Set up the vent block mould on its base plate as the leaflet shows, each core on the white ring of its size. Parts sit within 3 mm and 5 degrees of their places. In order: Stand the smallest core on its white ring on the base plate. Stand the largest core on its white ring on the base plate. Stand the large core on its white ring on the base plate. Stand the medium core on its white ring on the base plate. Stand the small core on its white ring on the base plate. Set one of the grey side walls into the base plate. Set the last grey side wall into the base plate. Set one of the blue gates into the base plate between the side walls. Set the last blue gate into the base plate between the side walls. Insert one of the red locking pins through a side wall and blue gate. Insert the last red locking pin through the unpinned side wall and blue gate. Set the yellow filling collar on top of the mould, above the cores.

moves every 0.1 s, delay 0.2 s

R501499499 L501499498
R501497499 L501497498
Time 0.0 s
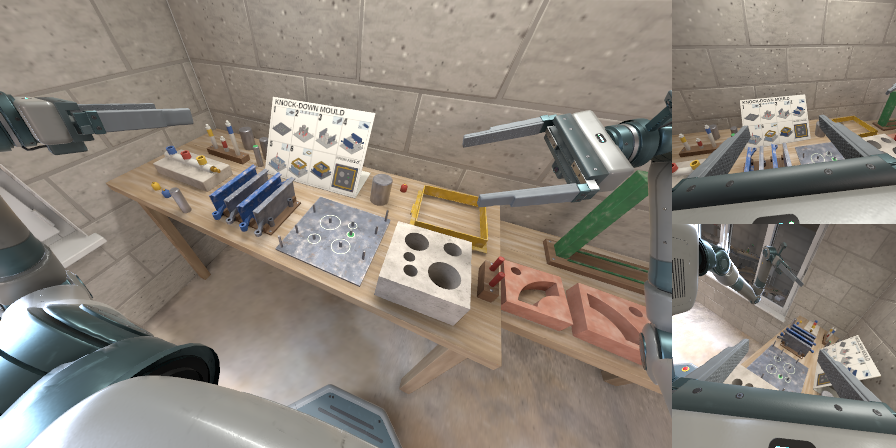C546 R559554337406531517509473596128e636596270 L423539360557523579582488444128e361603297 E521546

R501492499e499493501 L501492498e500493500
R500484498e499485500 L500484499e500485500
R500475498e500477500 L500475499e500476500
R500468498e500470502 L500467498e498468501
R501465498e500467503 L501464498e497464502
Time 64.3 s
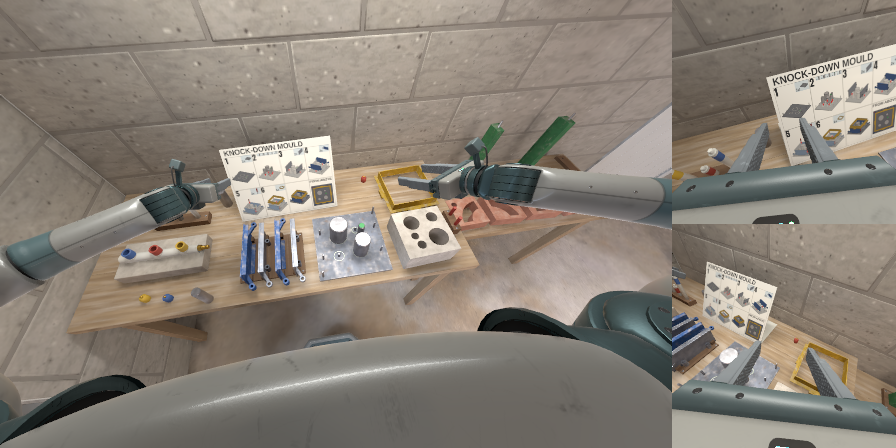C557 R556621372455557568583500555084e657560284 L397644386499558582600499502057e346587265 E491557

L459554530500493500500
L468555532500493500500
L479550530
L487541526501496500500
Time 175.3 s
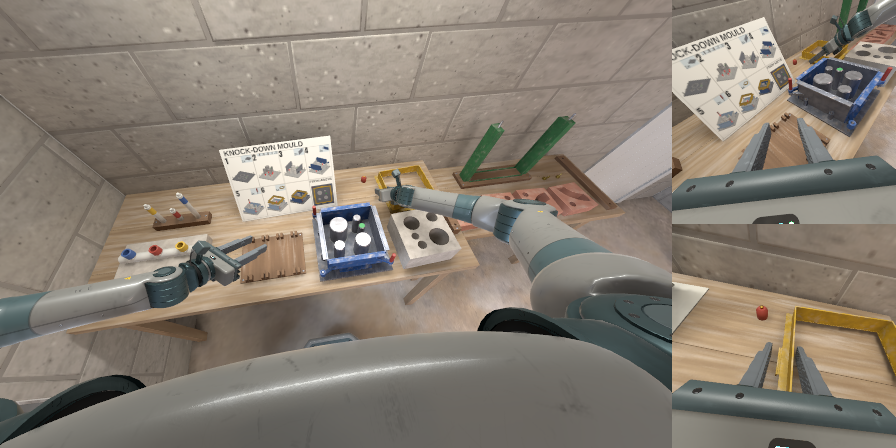C557 R553699426484568571597500522044e608608319 L437659334543558570585500448050e341584250 E491557

R501499499500500501460
R501499499500500501460
R501499499500500500461
hold
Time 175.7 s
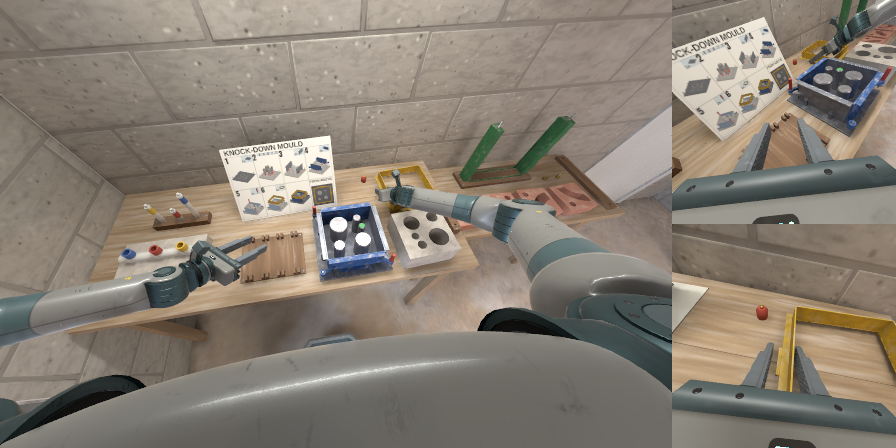C557 R553700426484568571597500522024e608608320 L437659334543558570585500448050e341584250 E491557

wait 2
R500491498
R500482498
R499467498
R498454497501500499500
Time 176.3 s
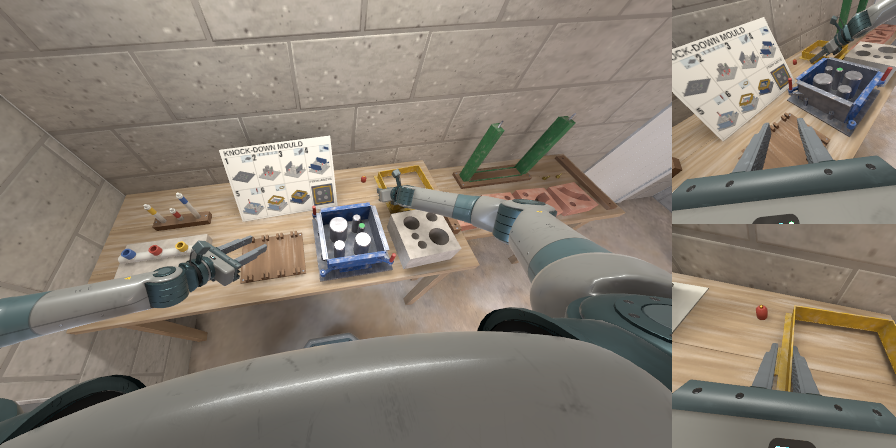C557 R553699425483568571597500523023e608608319 L437659334543558570585500448050e341584250 E491557

R492442491
R484436481
R473437472
R464445463
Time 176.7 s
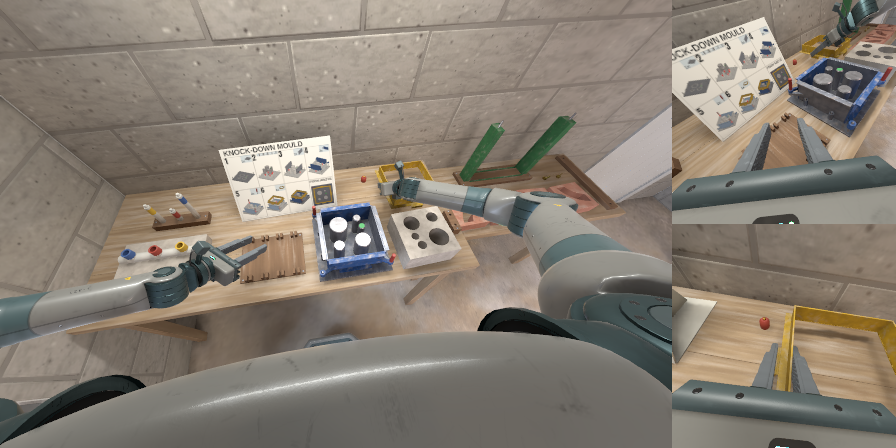C558 R552687423482569571598503521023e613602319 L437659334543558570585500448050e341584249 E491557

R457456457502499497500
R452466452
R450475449502500497500
R449481448501500498500
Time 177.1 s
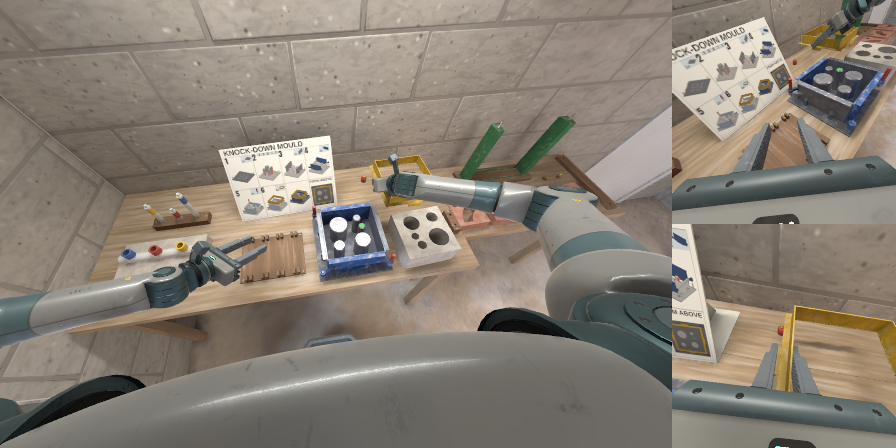C557 R541672413484568571598502521023e619597319 L437659334543558570585500448050e341584250 E491557

R448486447501500498500
R448490447501500498500
R447493446501500497500
R447495447501501497500
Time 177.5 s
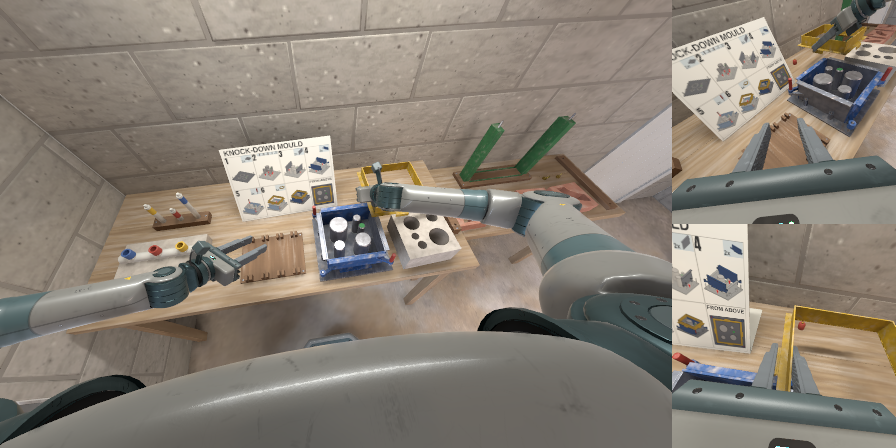C557 R525667397485568571598502519023e614601320 L437659334543558570585500448050e341584250 E491557

R447496446
R448497446502501497500
R448498446
R449499446
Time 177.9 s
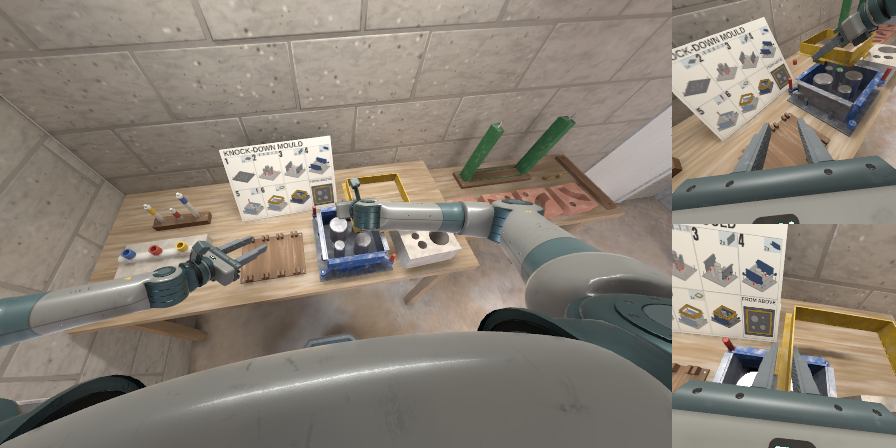C557 R509667380486569571599502517023e603610321 L437659334543558570585500448050e341584250 E491557

R451500449501500498500
R456503453
R467507465
R478510475
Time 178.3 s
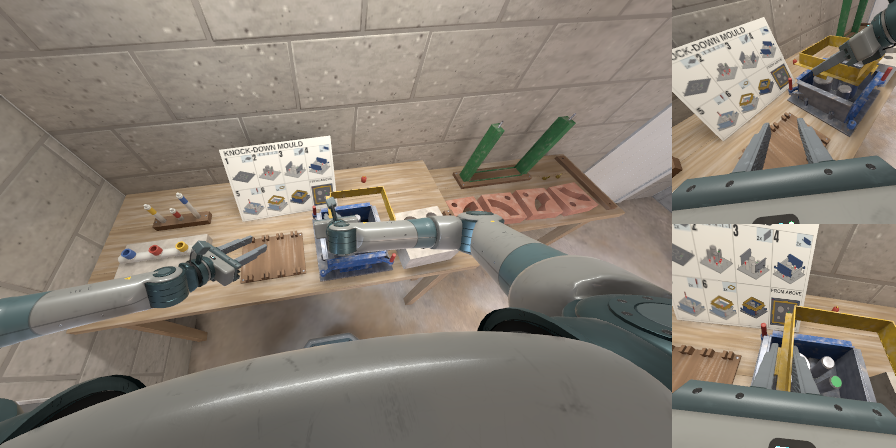C557 R495668366487568572599501516023e588620320 L437659334543558570585500448050e341584250 E491557

R490510487
R497506493
hold
hold
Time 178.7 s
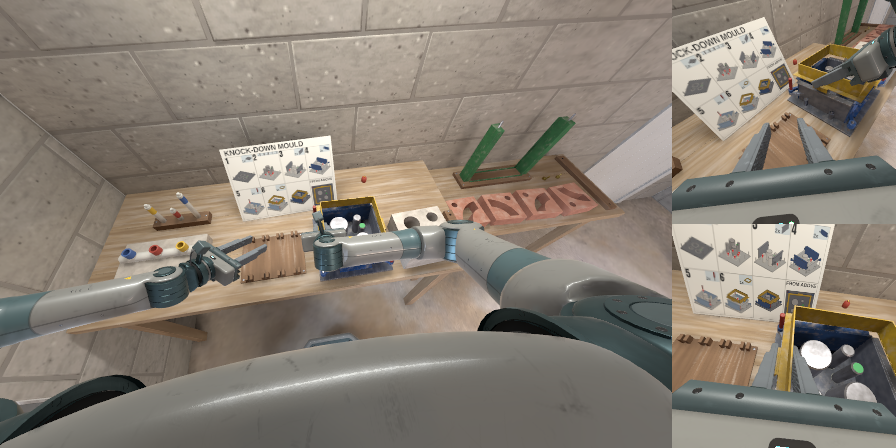C557 R486671357487568572599502516023e580626317 L438659334543558570585500448050e342584250 E491557

R501497498501500495500
R502497499501500494500
R502497499
R503497499501500495500
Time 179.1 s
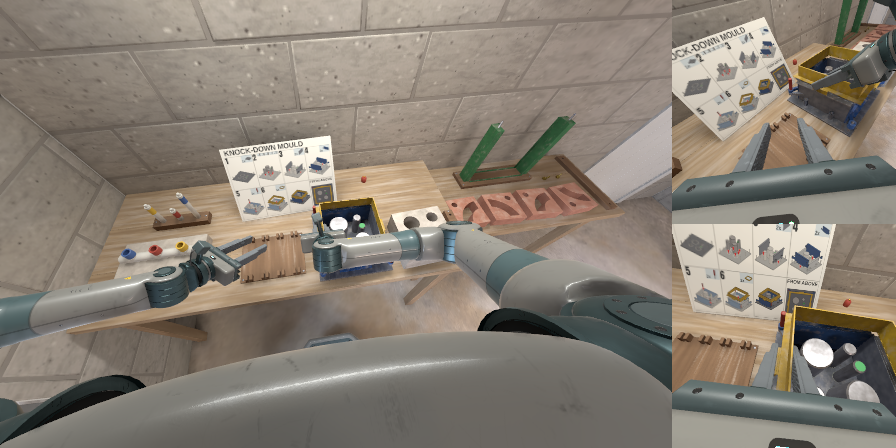C557 R485672357487568572599502516023e579626317 L438659334543558570585500448050e341584250 E491557

hold
R502497498501500496500
hold
R501497498501500496500
R502497499
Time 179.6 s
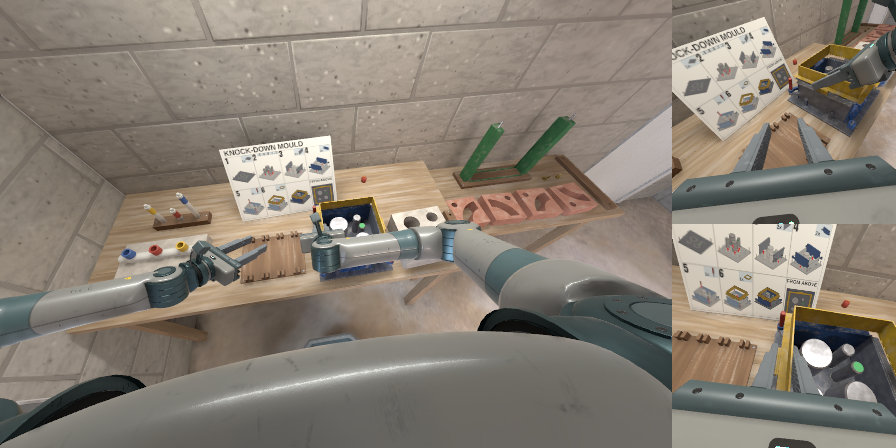C557 R485672357488568572599500516023e578626317 L438659334543558570585500448050e341584250 E491557

hold
R503498500
R504498500
R504500500502500497500
R504502500
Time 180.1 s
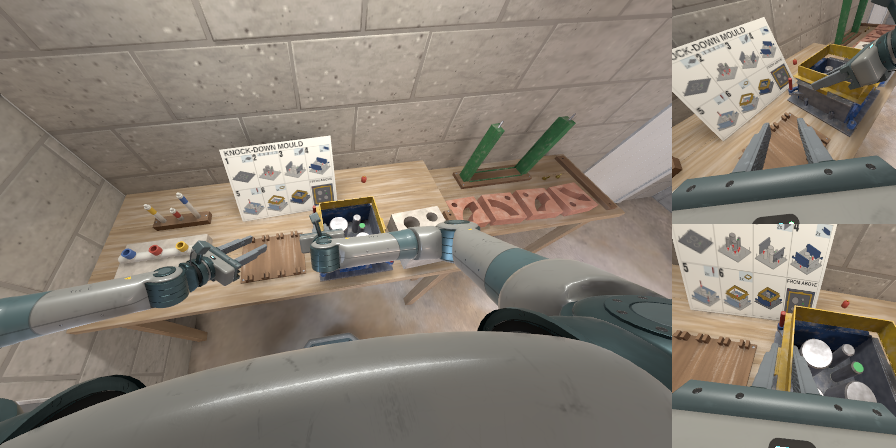C557 R485672357489568572599499516023e578626317 L438659334543558570585500448050e341584250 E491557

R503504499
R503504499501500497500
R503503499
R503503499500500498500
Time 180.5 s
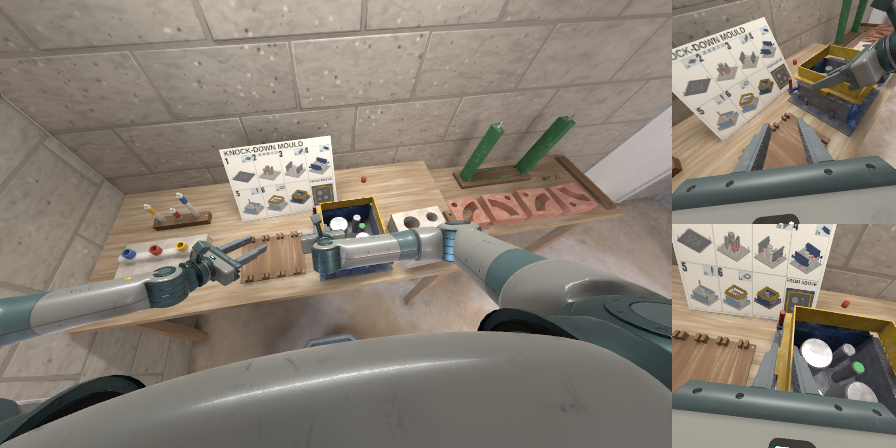C557 R486674357488568573599499516023e578626317 L438659334543558570585500448050e341584250 E491557

R503503499
R502503499
R502503498
R502503498
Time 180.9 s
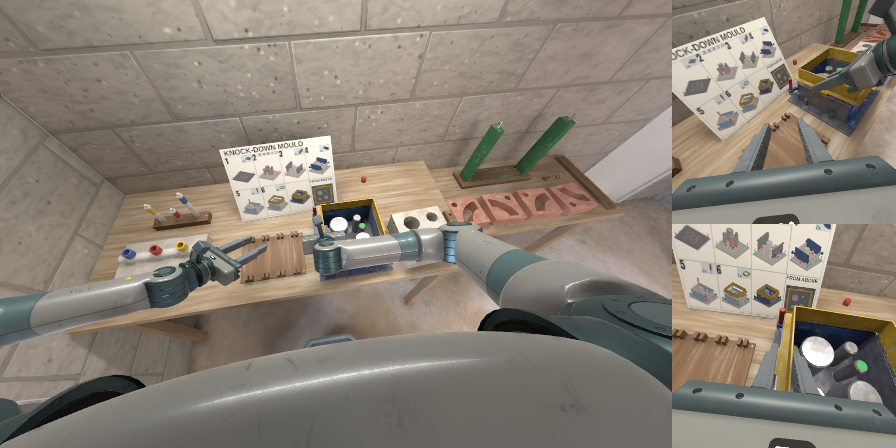C557 R486676357488568572599501516023e579627316 L438659334543558570585500448050e341584250 E491557

R502503498
R501502498
R501497498501500497500
hold
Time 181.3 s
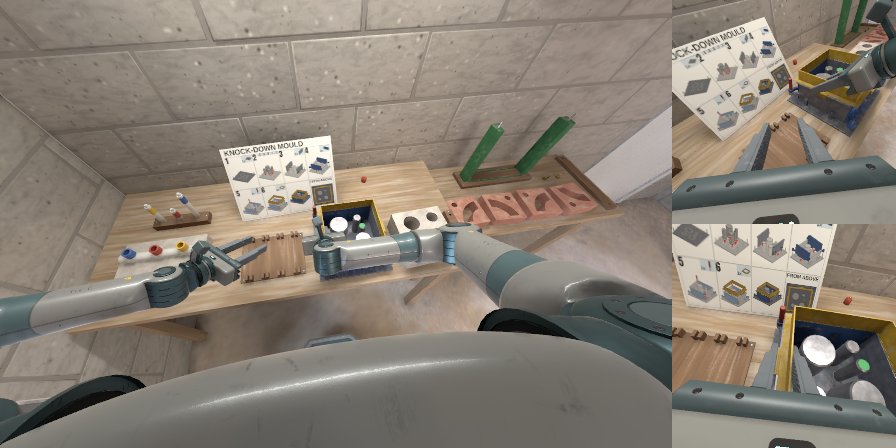C557 R486677358488568572599500517023e579627316 L438659334543558570585500448050e341584250 E491557

hold
hold
hold
hold
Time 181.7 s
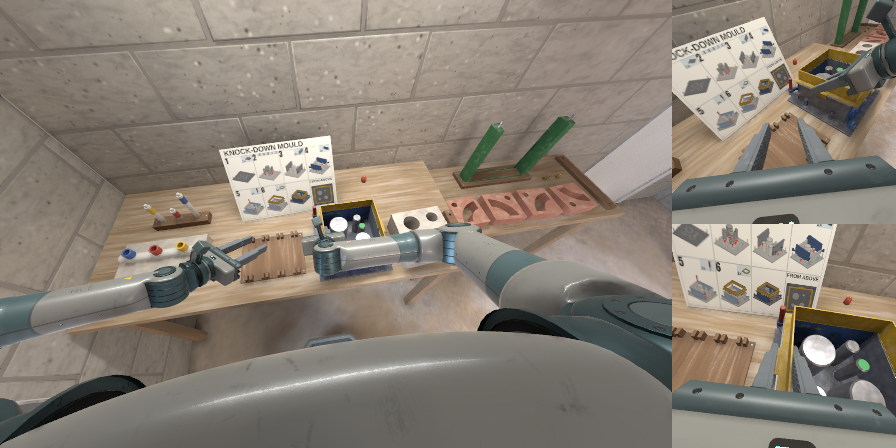C557 R486677357488568572599500517023e579627316 L438659334543558570585500448050e341584250 E491557

R502499500500500500510
R502499500500500500509
hold
R501494499
R501485499
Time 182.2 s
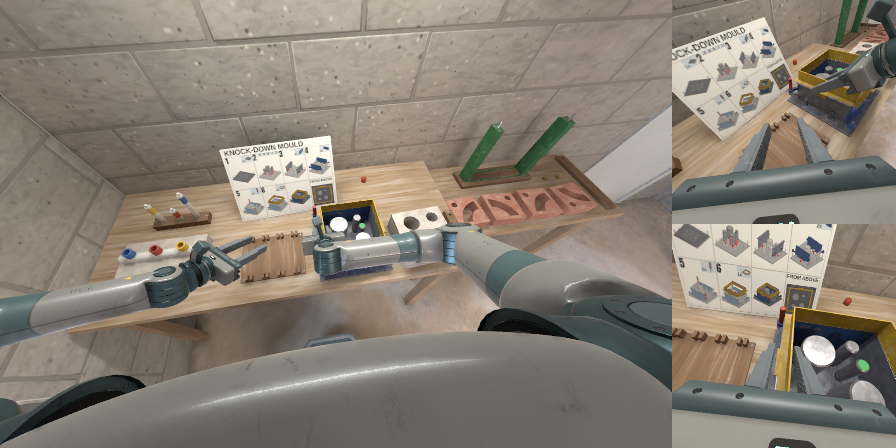C557 R486677358488568572599500517032e579627316 L438659334543558570585500448050e341584250 E491557

R501469500
R502455500500499500500
R507443501501498500500
R514437502502496500500
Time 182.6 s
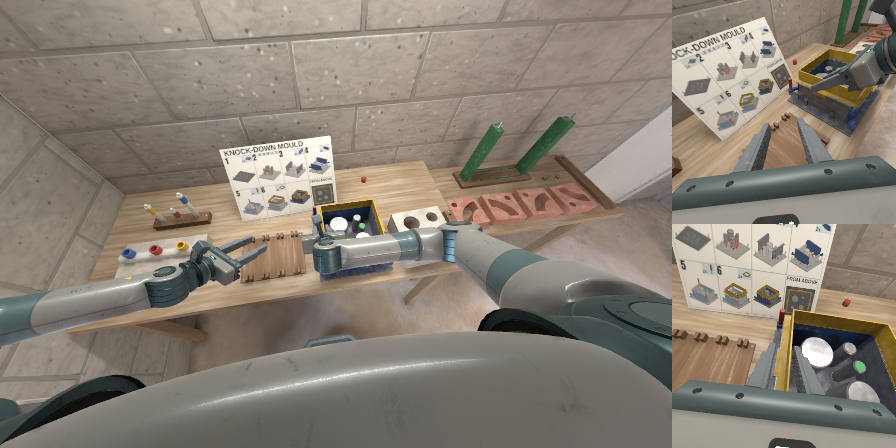C557 R486673358488568572599500517032e579626317 L438659334543558570585500448050e341584250 E491557

R527438505502493501500
R540445507503491501518
R552456510503490501500
R560466512504490501500
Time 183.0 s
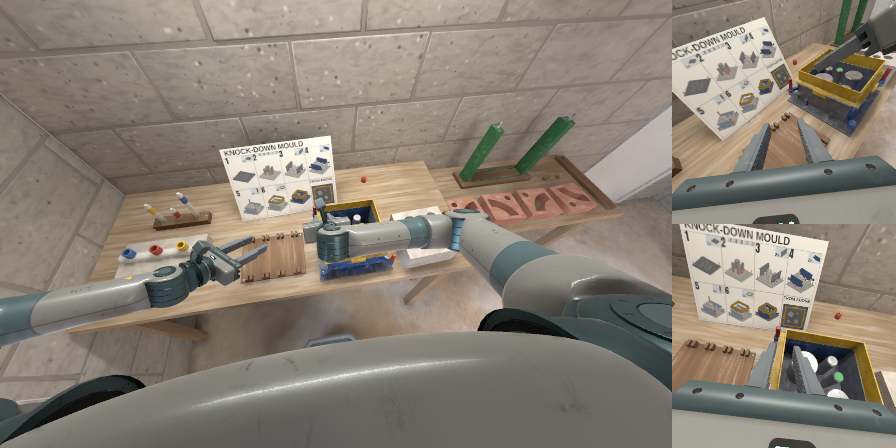C557 R489655358485567573598500520032e583619323 L438659334543558570585500448050e342584250 E491557

R565476513504489501500
R567484513504488501500
R568491513504488501500
R569494513504488502500
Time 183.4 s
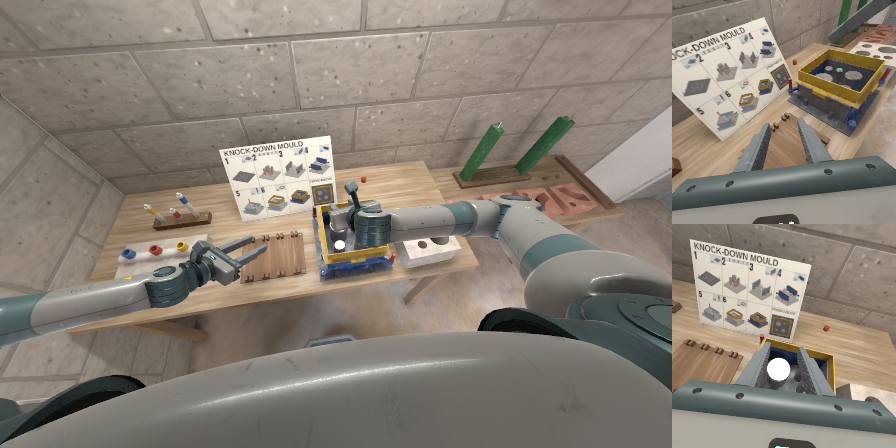C557 R506643362476564573595500531050e606607322 L438659334543558570585500448050e341584250 E491557

R569497513503488502500
R570498513503488502500
R569500512503489502500
R568501512503490502500
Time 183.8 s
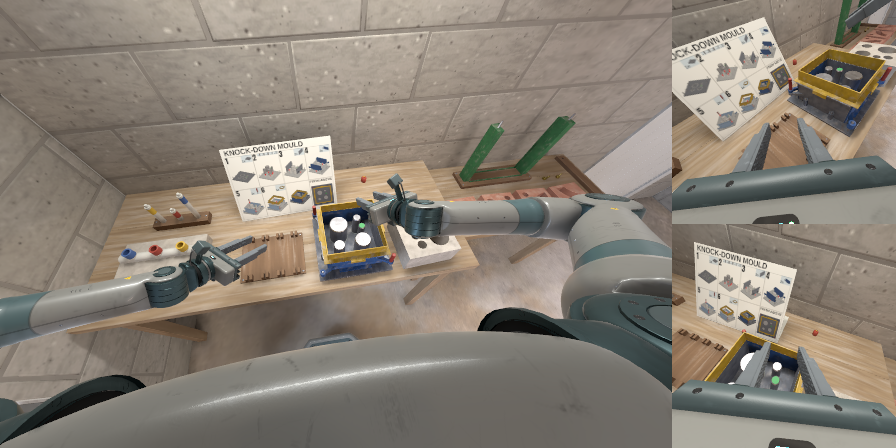C557 R527641367466561572590500543050e634591309 L437659334543558570585500448050e341584250 E491557

R561503510502492502500
R551505509502494501500
R535506505
R519505503
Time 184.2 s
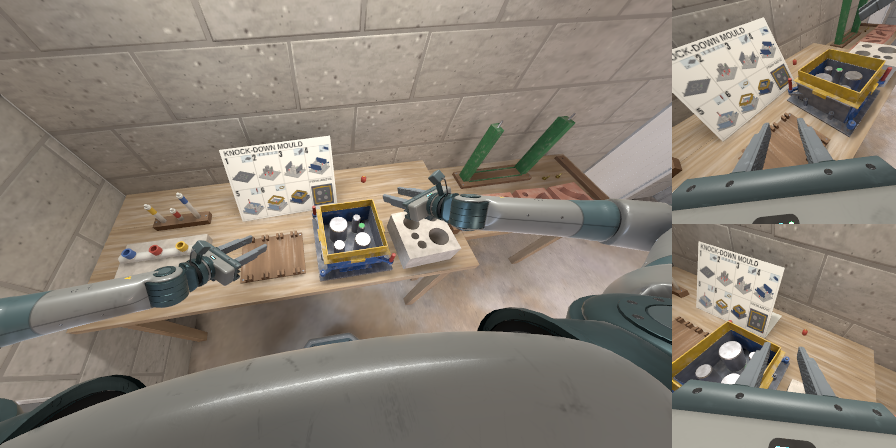C557 R545642371458559569585500552050e651575292 L437659334543558570585500448050e341584251 E491557

R508502501
R502500500500500500500
hold
hold
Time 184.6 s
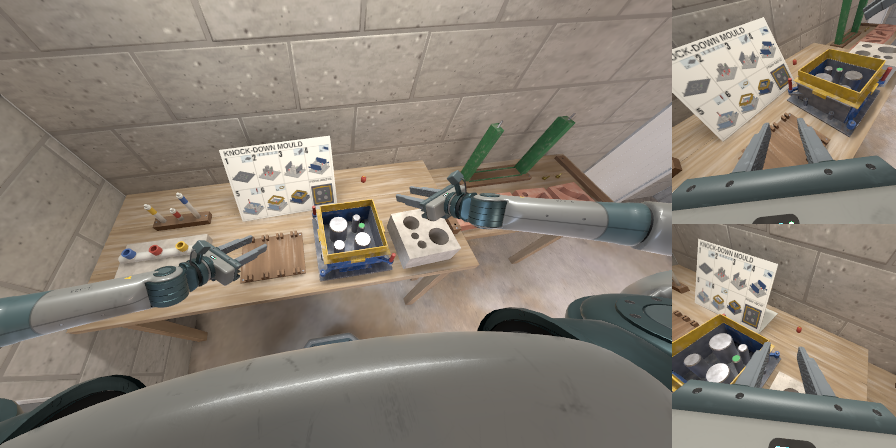C557 R557644373455557568583500555050e654571287 L437659335543558570585500448050e341584251 E491557

hold
hold
hold
hold
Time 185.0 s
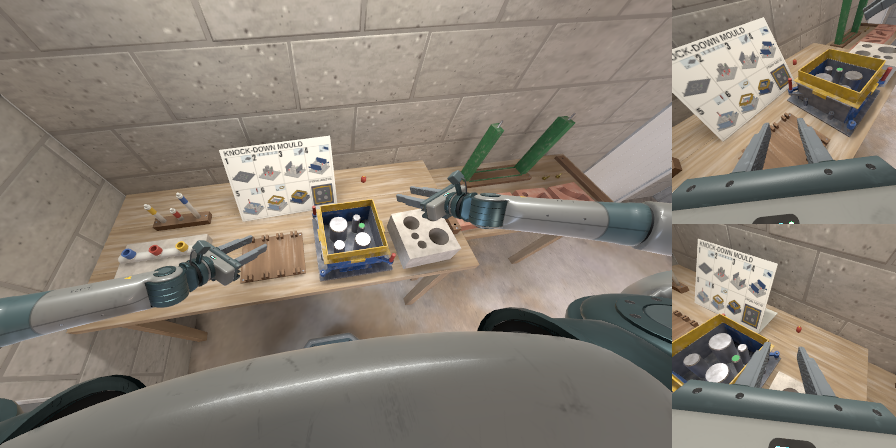C557 R557644373455557568583500555050e655571287 L437659335543558570585500448050e341584251 E491557

hold
hold
hold
hold
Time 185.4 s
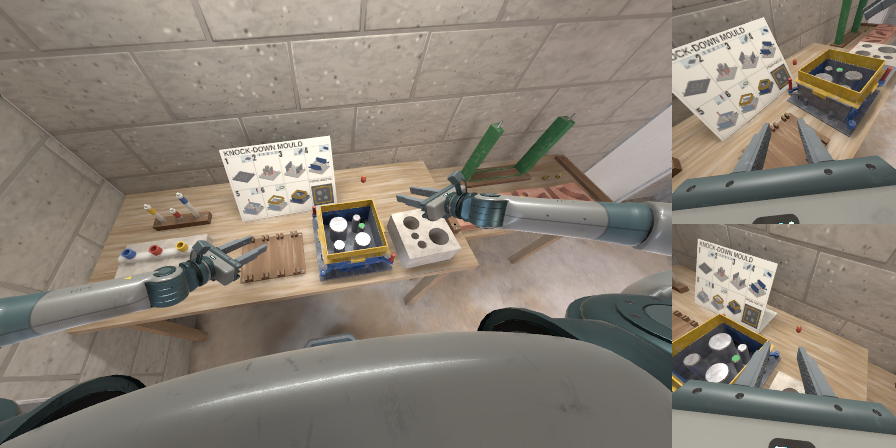C557 R557644373455557568583500555050e654571287 L437659334543558570585500448050e341584251 E491557

done
